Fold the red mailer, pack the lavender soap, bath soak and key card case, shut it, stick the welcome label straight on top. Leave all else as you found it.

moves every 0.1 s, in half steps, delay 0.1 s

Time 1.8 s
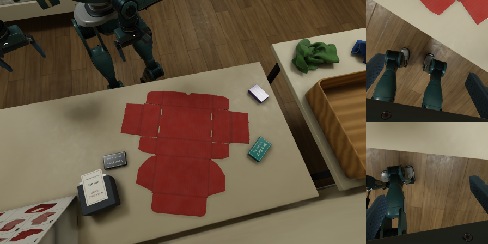C568 R358659375500600500415500448110e293619410 L454672396500600500415500448110e507623448

hold
R500494500 L500494500
R500480500e500482500 L500480500e500480500
R500464500e500464500 L500464500e500464500
R500456500e500454500 L500456500e500456500
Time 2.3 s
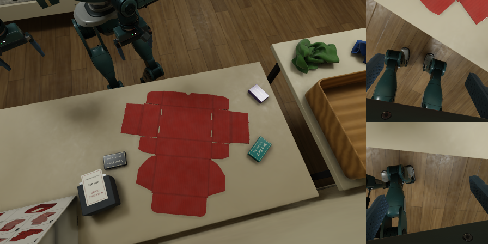C568 R358656375500600500415500448110e293617410 L454669396500600500415500448110e507621448

R500458500e500456500 L500460500e500458500
R500470500e500466500 L500470500e500466500
R500486500
hold
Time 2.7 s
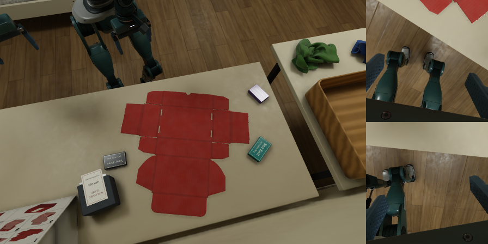C568 R358648375500600500415500448110e293608410 L454661396500600500414500448110e507612448

L500500500
hold
R500500500
hold
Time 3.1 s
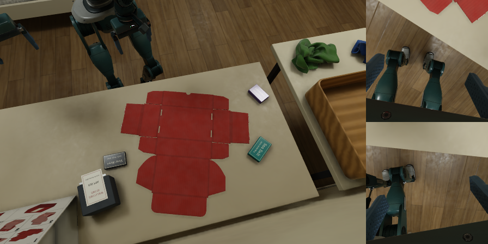C568 R358648375500600500415500448110e293608410 L454661396500600500415500448110e507612448

B501502498
B503505496
B504508493
B506511490
B508515487
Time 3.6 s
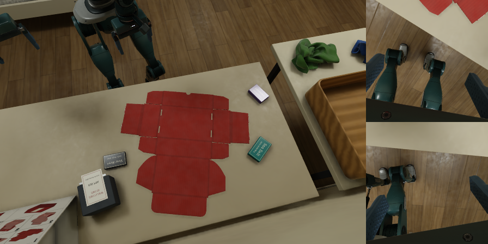C568 R359648376500600500414500449110e295608413 L455661395500600500414500449110e510612446

B510518485
B511520483
B512522480
B514525477
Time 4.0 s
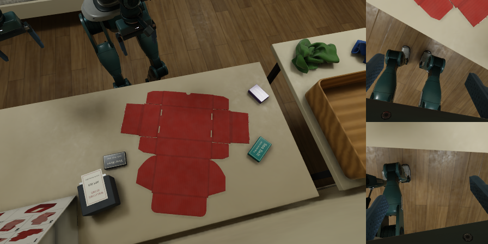C568 R362648378500600500412500453110e301608419 L460661393500600500411500454110e517612441

B515528475
B517530474
B518532472
B519534470
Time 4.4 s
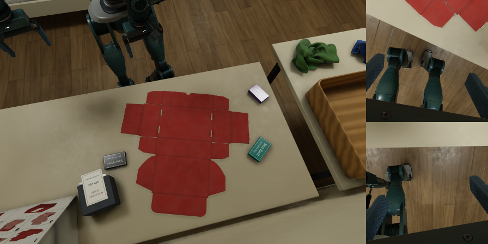C568 R367648381500600500409500459110e308608425 L465661390500600500409500459110e525612435

B519535469
B520537468
B521538467
B522538466
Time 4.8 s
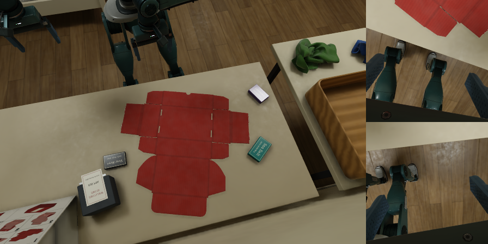C568 R376648386500600500405500469110e323608436 L475661384500600500405500469110e540612421

B523539465
B522539465
B522540465
B522539465
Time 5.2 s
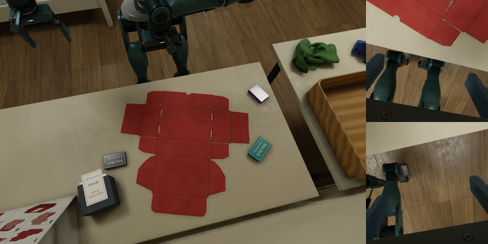C568 R384648389500600500403500478110e334608443 L482661378500600500402500478110e549612411

B522539466
B522539466
B521537467
B520536468
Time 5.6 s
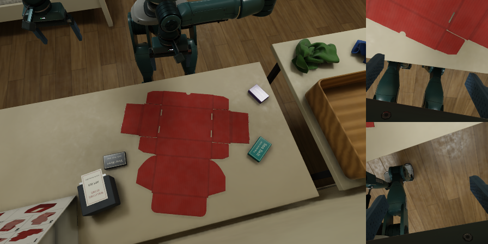C568 R394648391500600500401500489110e352608452 L490661370500600500401500489110e562612393

B519535469
B518533471
B517530473
B516528475
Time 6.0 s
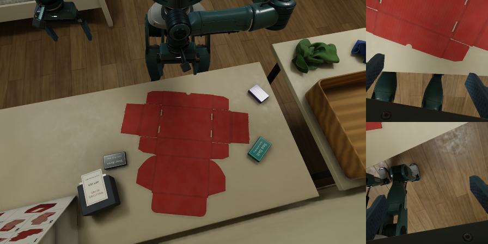C568 R403648393500600500400500498110e366608457 L496661363500600500400500498110e569612379

B515526477
B513524479
B511522481
B510519484
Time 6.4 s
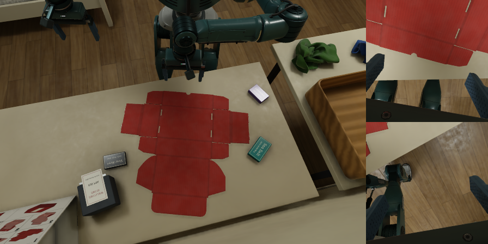C568 R408648393500600500400500504110e376608459 L500661357500600500400500505110e574612369

B508515487
B507512489
B505509491
B503506495
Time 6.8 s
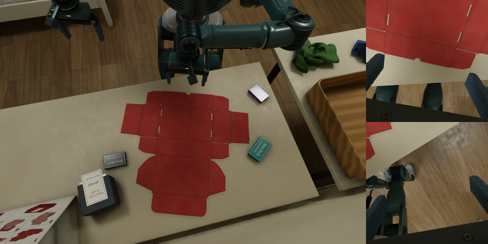C568 R412648394500600500400500508110e381608461 L502661354500600500400500509110e576612364

hold
hold
hold
L499524514500470502460
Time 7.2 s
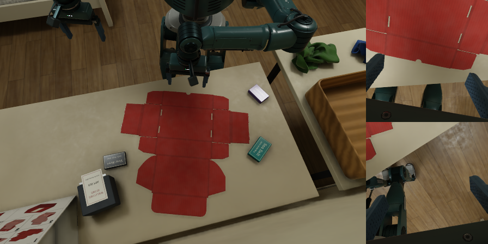C568 R413648394500600500400500509110e382608461 L502661353500600500400500509110e576612363

L498548528498440502460
L497556534498430502460
L495556534497428504462
L495556534497428504500
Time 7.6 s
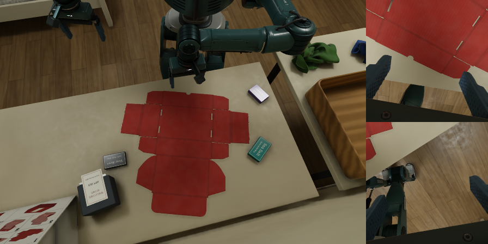C568 R412648394500600500400500509110e382608461 L502671359499600498405498469084e577616363

L497556534497428504500
L495556534499428504500
L495556534499426504500
L497556534498428502500
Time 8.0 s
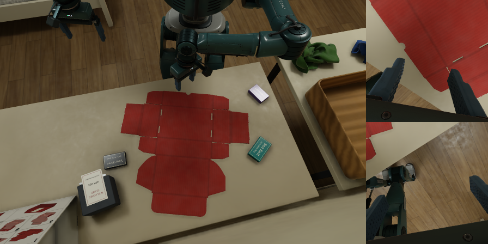C568 R413648394500600500400500509110e382608461 L501683366498600496434495425060e576620362

L497558534498428502500
L496560532497430504500
L497566526497438504500
L498580518500462502500e484542501
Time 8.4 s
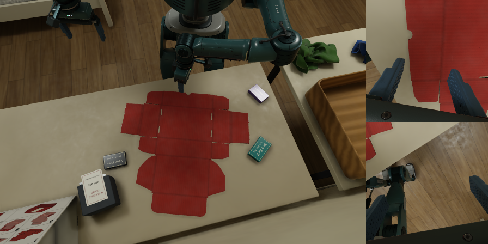C568 R413648394500600500400500509110e382608461 L500696373499600493480493402060e572627362

L500586508e489544502
L500558502e491530502
L500520500
L500500500
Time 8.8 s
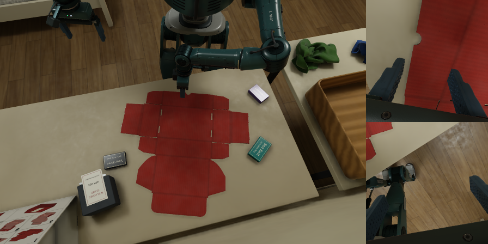C568 R413648394500600500400500509110e382608461 L500710375500600493491493401060e570634362

hold
L500500500
R500502498
R499504494499502496500
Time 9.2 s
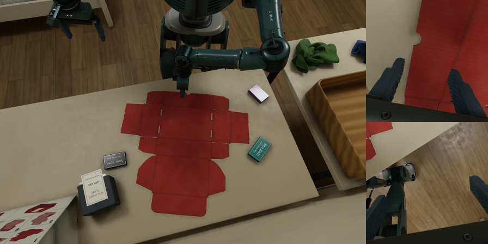C568 R413648394500600500400500509110e382608461 L500710375499600493490493401060e570634362

R500510490500504492500e495520495
R501516484499506485500e492534490
R502524478500508482500e491542484
R504528470500510480500e490546480
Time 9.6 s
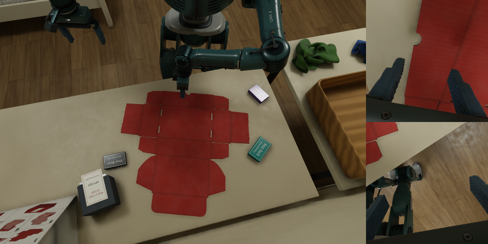C568 R413651391508600499401508512110e381612459 L500710375499600493490493401060e570634362

R507536465500510478500e491554472
R515542458501510474500e493558464
R522548451504510472500e495568456
R529554445506510471500e500570447
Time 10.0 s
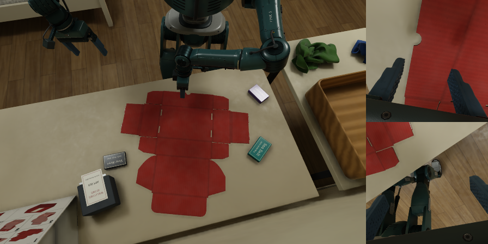C568 R415659383526597500405526520110e379623454 L500710375499600493490493401060e570634362

R541560439508508471500e506570438
R551564437512506472500e512566429
R564564433513502476500e520564418
R577564434514500480500e530558412
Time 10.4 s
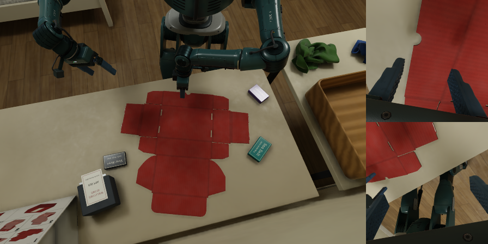C568 R426674368548588506415544527110e381642436 L500710375500600493490493401060e570634362

R591564435516498483500e539552406
R600564437517494487500e548544402
R608562440515492495500e557534399
R613556447514490501500e563518398
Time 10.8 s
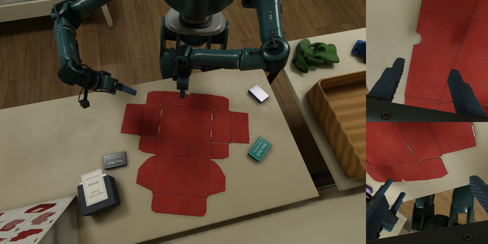C568 R447687355555581519418548530110e392651415 L500710375500600493490493401060e570634362

R609550455513488507500e568506404
R606546460510488512500e576500407
R601542463507486518500e580490414
R592536469504486521500e581480420
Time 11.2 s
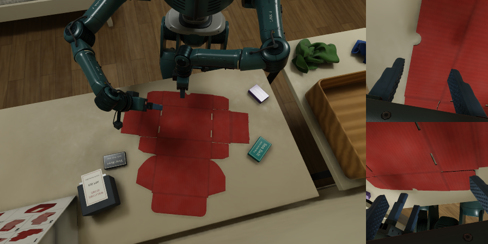C568 R470697346546583531411539525110e408651394 L500710375500600493490493401060e570634362

R579530471499488524500e582474429
R567526473497488526500e579472442
R558520473493490525500e575468450
R548514475491490525500e572468457
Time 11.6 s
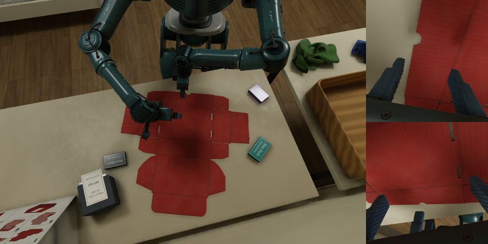C568 R484702341529589534404524518110e421647384 L500710375500600493490493401060e570634362

R538508475491492525500e566466466
R531506476489494522500e558470475
R525502478490494518500e548476483
R518500483491496516500e537480489
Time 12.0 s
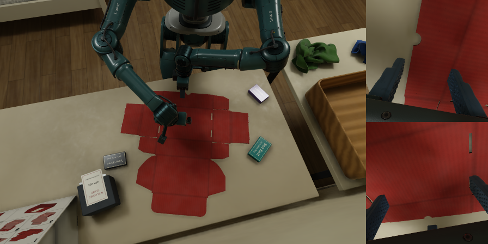C568 R493704335509595528401507510110e438639376 L500710375500600493490493401060e570634362

R511498484491496513500e531482490
R508498489494498509500e519490496
R503498495e511494496
R502500498
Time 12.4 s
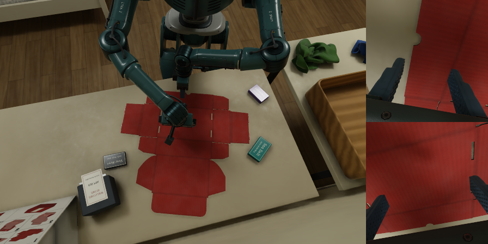C568 R495704333502597524400500509110e443637374 L500710375500600493490493401060e570634362

hold
hold
R498534502500500500485 L500524500
R496568501 L500548502
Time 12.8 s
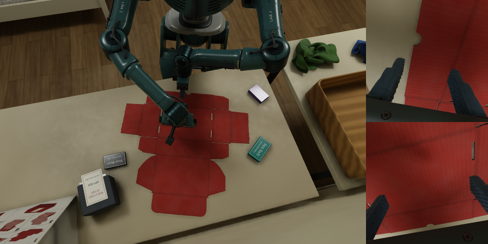C568 R495704333502597524400500509110e443637374 L500710375499600493490493401060e570634362

R496576501 L499556504500498500500
R496564501 L500548502
R498550502 L500540502
R500538500 L500530500
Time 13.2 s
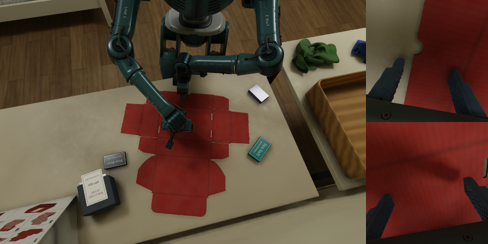C568 R494720333502597524400500509095e446645375 L500722375500600493491493401060e568641363

R500520498 L500518500
hold
R500516500
hold
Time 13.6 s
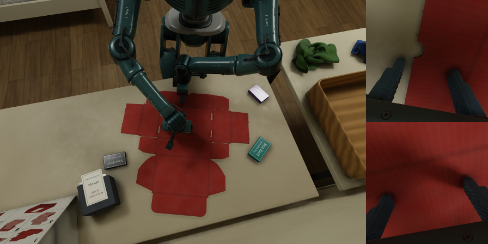C568 R494721333502597524400500509095e447646375 L500722375500600494491494401059e568641363

L500512498
R499520504 L498508489
R498526508 L496504481
L495502473
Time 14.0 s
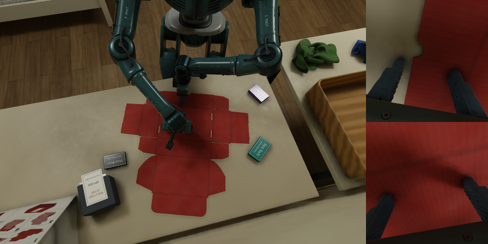C568 R494721333502597523400500509095e446646375 L500722374500600495491495401060e568642363

L496502471
L498498479
L497492483
L498482481
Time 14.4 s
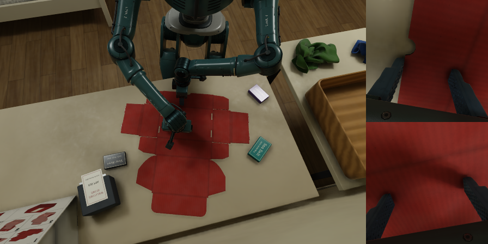C568 R494721333502597523400500509095e446646375 L500722373500600495491495401061e568641363

L498474481
L496468477
L498464471
L497462465
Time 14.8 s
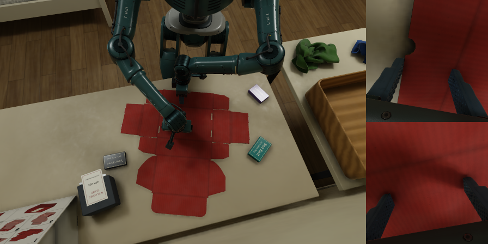C568 R494721333502597522400500509095e446646375 L499716371500600495491495401062e569638363

L496464467493498503500
L500486492485498503500
L503514525477500502500
L504536540473500503500
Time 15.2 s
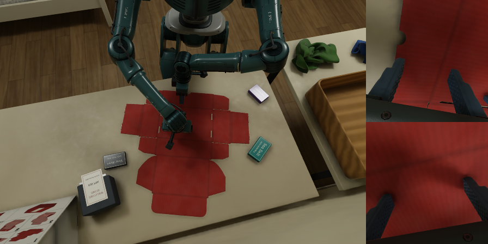C568 R494721333502597523400500509095e446646375 L499714371499599486491486401060e569636362

L502540521469500504500
L498520491467500504500
L496490469467500504490
L496460458467500504500e484466497
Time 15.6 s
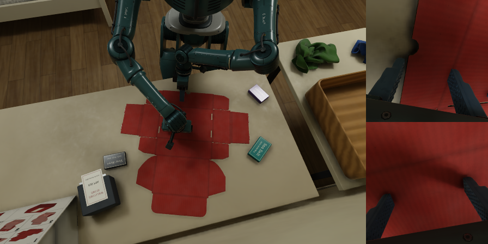C568 R494721333502597522400500509095e446646375 L499718373496593464492464407061e564637363

L496442450465498503474
L495444442465498503500
L495456434465498503488
L495478425467500502500
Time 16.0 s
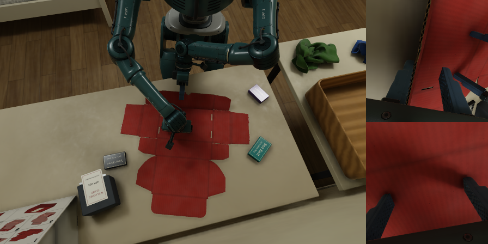C568 R494721333502597522400500509095e446646375 L498708365494583445493445417031e561631362

L494498419467500502500
L495520424467498502500
L495534434471498502500
L497528456481500502500
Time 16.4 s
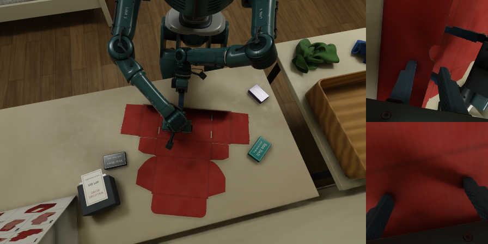C568 R494721333502597522400500509095e446646375 L497709349493567426494425434030e558633363

L499510484496500501500
L502484509511500498500
L506464532525500497500
L507458555533500496500
